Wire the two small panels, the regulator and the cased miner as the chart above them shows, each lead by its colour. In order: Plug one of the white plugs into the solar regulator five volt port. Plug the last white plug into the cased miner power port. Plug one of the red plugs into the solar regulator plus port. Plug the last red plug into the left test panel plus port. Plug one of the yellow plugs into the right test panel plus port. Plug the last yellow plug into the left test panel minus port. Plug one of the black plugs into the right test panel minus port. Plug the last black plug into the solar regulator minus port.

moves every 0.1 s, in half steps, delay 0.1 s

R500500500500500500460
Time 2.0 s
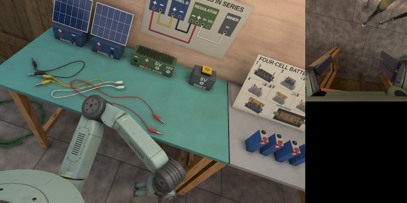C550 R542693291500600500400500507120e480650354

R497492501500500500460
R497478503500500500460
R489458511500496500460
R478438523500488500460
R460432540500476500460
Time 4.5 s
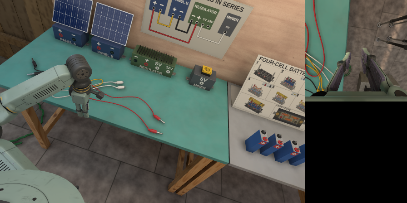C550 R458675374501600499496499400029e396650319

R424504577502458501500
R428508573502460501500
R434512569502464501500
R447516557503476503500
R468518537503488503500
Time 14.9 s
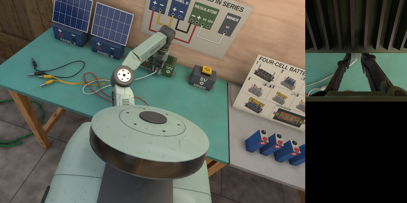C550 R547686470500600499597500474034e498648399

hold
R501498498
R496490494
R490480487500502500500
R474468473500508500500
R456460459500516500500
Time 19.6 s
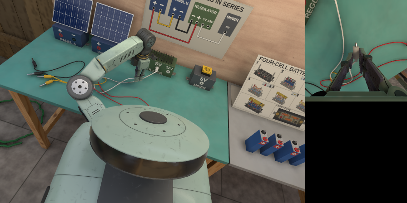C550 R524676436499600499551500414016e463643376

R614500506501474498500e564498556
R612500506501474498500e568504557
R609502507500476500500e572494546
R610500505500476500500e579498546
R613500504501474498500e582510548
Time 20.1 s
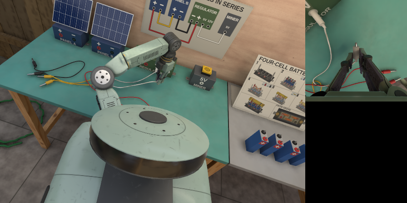C550 R554676437499600499570500428016e483642390

R612502506501474498500e587506541
R611500507502474501500
R610498505502474501500
R610500505503474499500
R609502507503474499500
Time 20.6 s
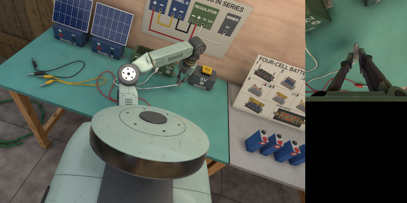C550 R585676439499600499585500448016e509641398

R612502506501474498500
R612506506501476498500
R608516509503476499500
R587538513503478499500
R565554519503480499500
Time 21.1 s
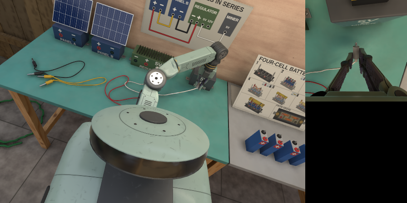C550 R613680440499600499595500469016e538645398

R538544528
R519522529500496500500
R503506519
hold
hold
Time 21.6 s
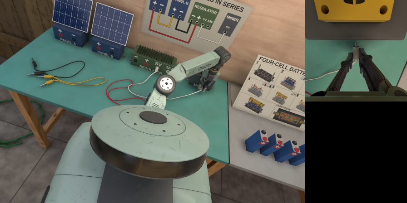C550 R619687446500600499597500474016e547650398

R499500502
hold
hold
R502500507
R502498516
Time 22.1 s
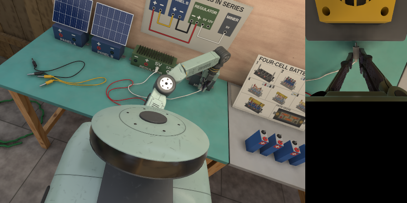C550 R619687446500600499597500474016e547650398

R503498520503500499500
R503500519
R502500512
hold
hold
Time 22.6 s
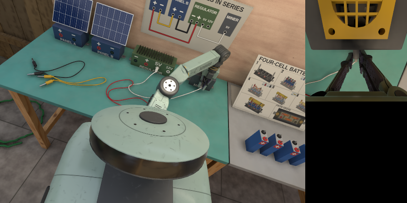C550 R620687450500600500596500474016e551651397

hold
R501500513503500499500
R504500523
R502500522504498500500
R501500520507498498500
hold
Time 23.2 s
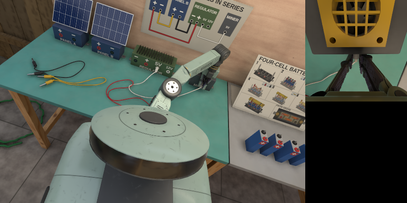C550 R620687451500600500597500474016e554652396

hold
R500500506502500501500
R501500498497500501500
R500500496
hold
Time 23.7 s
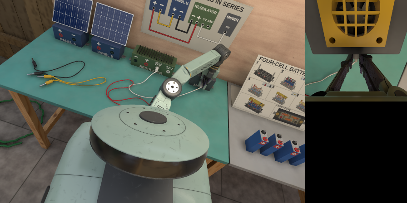C550 R620686451500600500596500474016e554652396

hold
R500500500500500500500
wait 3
R501500498500500500518
hold
hold
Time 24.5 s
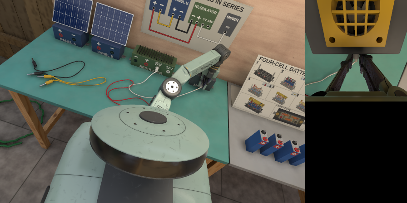C550 R620687451500600500596500474022e554652396

hold
hold
hold
R500498500
R496490494498500499500
R490480483497502501500
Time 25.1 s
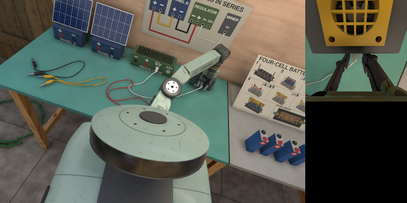C550 R620686451500600499596500474034e553651396

R474464468499512502500
R459452451500524500500
R441458442500540500500
R431470436498556499500
R426484436498564499500
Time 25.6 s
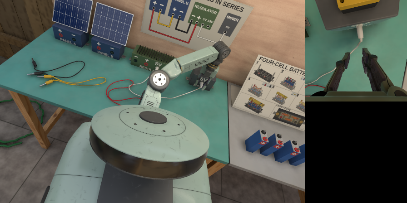C550 R608676438500600500585500447034e532643398

R422494437498566499500
R421498434497566501500
R422500437497566501500
R422500437497566501500
R422500437498564499500
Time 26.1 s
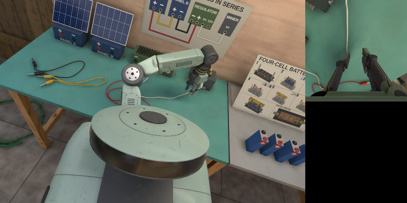C550 R587675420500600501539501408034e504642397

R423500435498564499500
R424500437497564501500
R422500437497566501500
R422502437497566501500e431532485
R422508437497566501500e427520473
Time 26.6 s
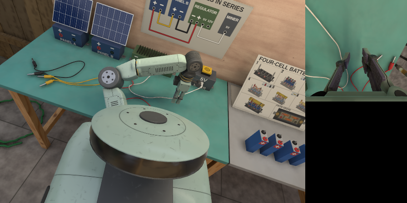C550 R564676401501600501474501404034e483649394

R424516437497566501500e423510461
R432532443497562501500e426512458
R442546451497556501500e433522463
R459546467497538501500e453528477
R478538480497518501500e475526492
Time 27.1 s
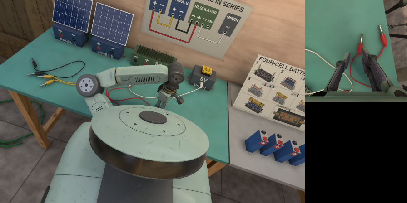C550 R549684389500600501435501424034e464654384

R492522493e490514498
R498506499
hold
R500500500
hold
R500506500
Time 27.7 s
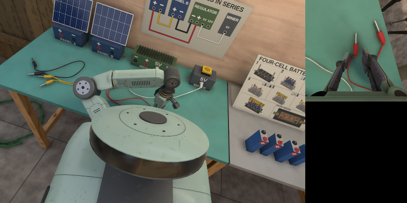C550 R548687389500600500433500426034e463656384

R500514500
R500526500500496500500
R500536500500494500500
R500534500e491508496
R500524500e491494490
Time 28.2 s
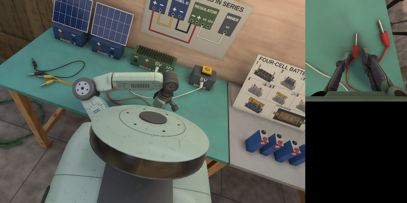C550 R548694389500600500435500424034e462658384

R500512500
hold
hold
hold
R500500500500500500466
hold
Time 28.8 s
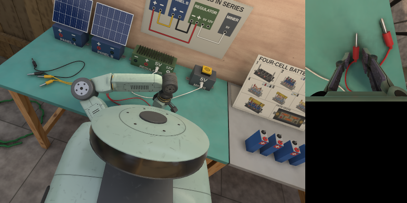C550 R548696388500600500435500424033e461657383

hold
hold
hold
hold
hold
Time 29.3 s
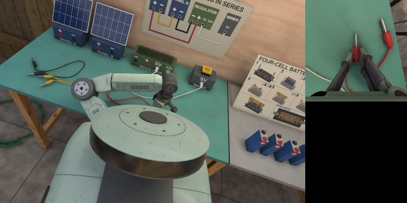C550 R548696389500600500435500424016e461657383

R499490502
R498474506500498500500
R494452515500484500500
R490436526500468500500
R485434544500452500500
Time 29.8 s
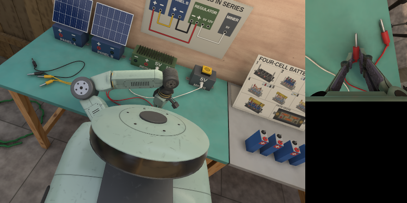C550 R547686392500600500444500417016e462652381

R481442559500442500500
R478460571502438501500
R473476580502438501500
R471490583502438501500
R472498586502436501500
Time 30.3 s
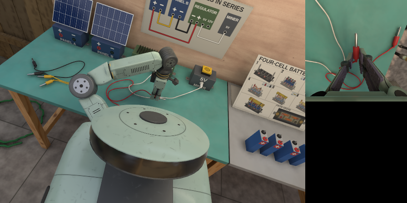C550 R541676411500600499498499400016e463643375

R472502586502436501500e511500511
R473502584502438501500e512510520
R473502584502438501500
R473502584502438501500
R472502586502438501500
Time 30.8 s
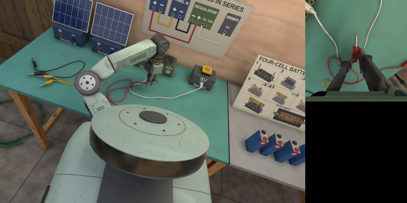C550 R533676434500600499555499416016e467642379

R472504586502438501500e525512529
R474512582502438501500e525524536
R474522582502436501500e526520532
R482536572502444501500
R490550563502450501500
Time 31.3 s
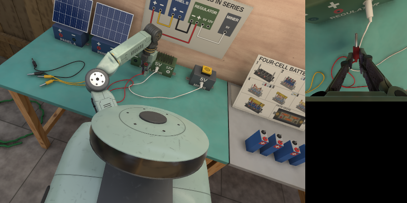C550 R526680456501600499592499460016e474645387

R499544551502466501500
R504526538
R507510520502498501500
hold
R502500501
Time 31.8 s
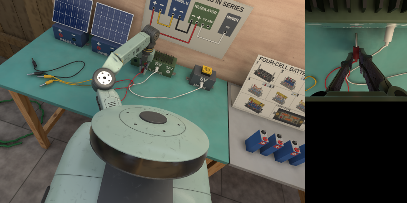C550 R526687464500600500597500474016e478648391

hold
hold
R502500507
R503500514
R505500519
R505500521
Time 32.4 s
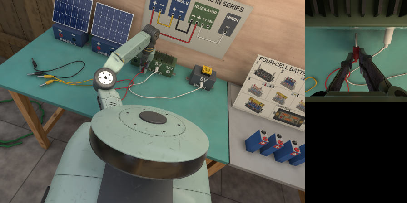C550 R527686467500600500597500474016e481649393

R506500522
R506500524502500501500
R508500524504500500500
R509500527
R509498527
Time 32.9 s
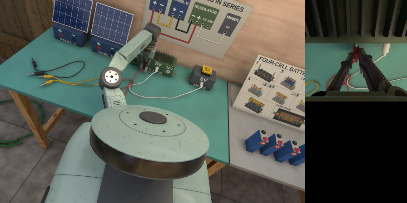C550 R528687472500600501597500474016e487650396

R509498527504500500500
R508498524
R505498519507500498500
hold
hold
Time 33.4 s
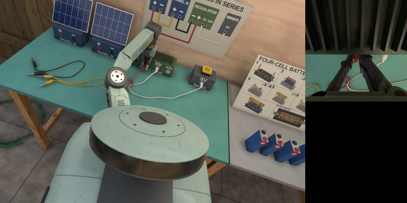C550 R529686476500600500597500474016e491651398

R500500504503500499500
R499500497498500499500
R499500497497500501500
R499500497
hold
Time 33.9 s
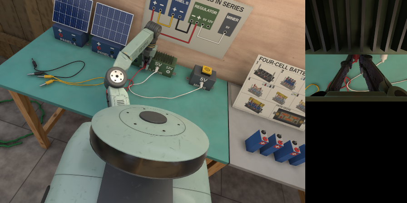C550 R529686476500600500597500474016e491650398

hold
R499500497498500499536
hold
hold
hold
hold
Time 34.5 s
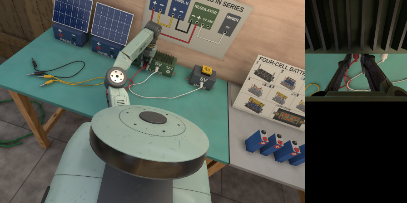C550 R529686475500600499597500474034e491651398

hold
hold
hold
R500496496
R500486489
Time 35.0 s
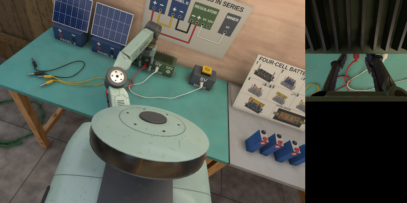C550 R529686475500600499597500474052e491650398

R500470472500504500500
R501454449500510500500
R503454428500520500500
R508464410500532500500
R511480401498540499500
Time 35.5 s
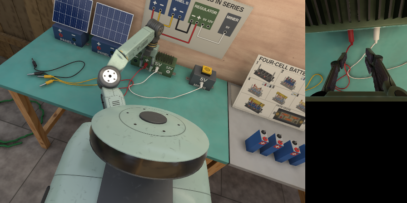C550 R530676460500600500592500460052e481644390

R513490396498544499500
R514496394498544499500
R513500396498544499500
R514502394498544499500
R513500397498542499500
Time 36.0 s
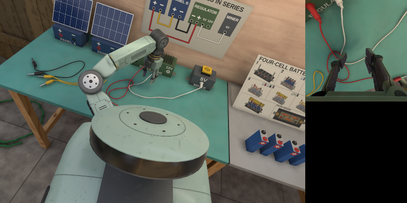C550 R534675429500600501566501424052e466643378

R513500397496542500500
R514500394496544500500
R514500394498544499500
R513500396498544499500
R515500398496542499500
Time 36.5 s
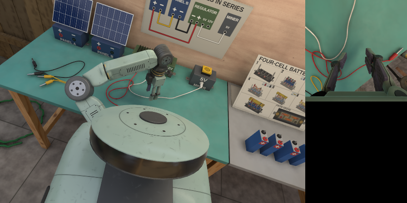C550 R537675400500600501530501405052e458645372

R516500394496544499500
R513506397498542499500
R513516397497542501500
R514530405497542501500
R511544423496536499500
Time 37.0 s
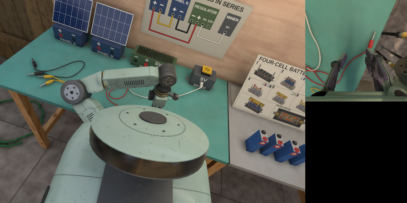C550 R541679376499600501495501400052e456649373

R507548445496528499500
R504538467
R504524484
R502510494498502499500
hold
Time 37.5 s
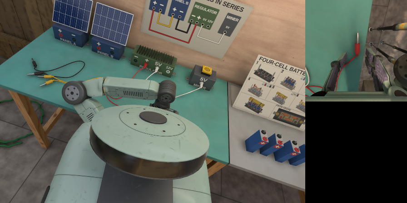C550 R542687367500600500483500402052e456653375

hold
hold
hold
R500508496
R498516493
R497528490500502500500
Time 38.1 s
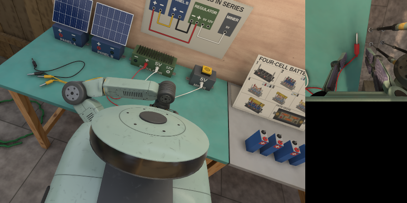C550 R542689367500600500482500402052e456654375

R498538493
R500534496
R499522497
R498510499
hold
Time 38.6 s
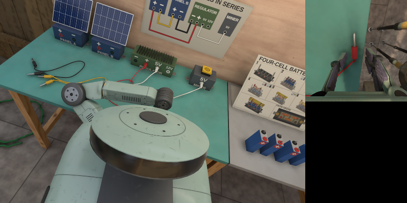C550 R541696366500600500481500402052e454657376

hold
R500500500500500500460
R500500500500500500460
R500500500500500500460
R500500500500500500460
R500500500500500500460
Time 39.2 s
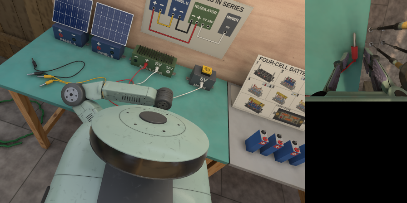C550 R541696366500600500481500402033e454657376

R500500500500500500467
hold
hold
hold
hold
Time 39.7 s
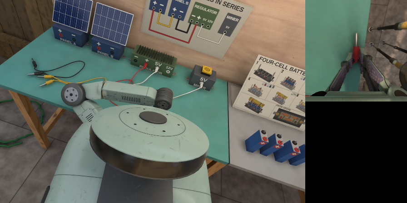C550 R541696366500600500481500402016e454657376

R500498500
R499486502
R497470507500498500500
R490444520500486500500
R480426535500474500500
R467428556500464500500
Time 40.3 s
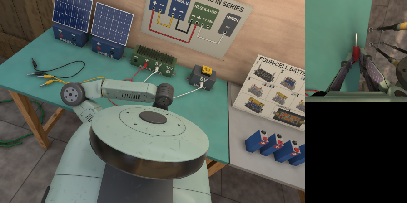C550 R540687369500600500488500401016e453653372

R457446576501456503500
R449468590501452503500
R445486596502452501500
R444498598502454501500
R443502600502452501500
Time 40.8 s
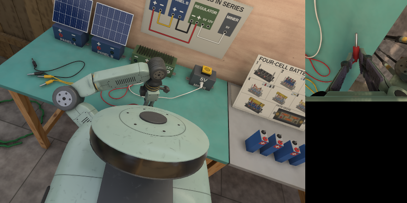C550 R527676390500600499529499404016e449652365

R443502600502452501500
R445502596504454501500
R444502598503452503500
R443502600501452503500
R443500600502452501500
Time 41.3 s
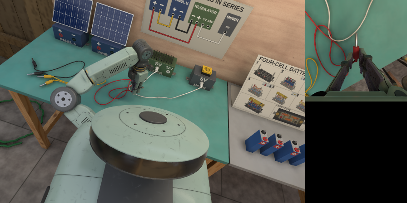C550 R512676417500600499567499426016e449651365

R443500600504452501500
R444502598504452501500
R446504597502454501500
R447508595502458501500
R451512586503464503500
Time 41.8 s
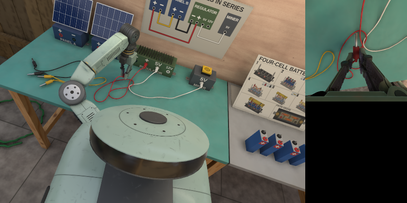C550 R495677446501600499594498466016e456649372

R465512561503480503500
R478512539
R491508518
R498504506
hold
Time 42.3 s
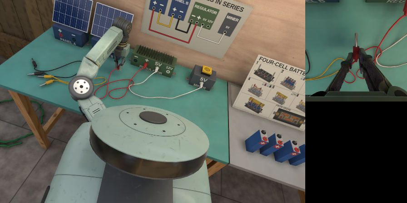C550 R490679455500600500597500474016e459650377

hold
hold
B501502500
B502505500
B502509500
B503513500
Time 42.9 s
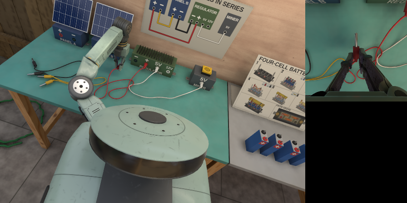C550 R489679456500600500597500474016e457650377

B503517500
B504520500
B505523500
B506527500
B507530500
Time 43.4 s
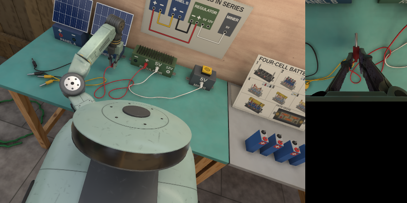C550 R478679459500600500597500474016e446650381

B507532500
B508535500
B508537500
B508539500
B509540500
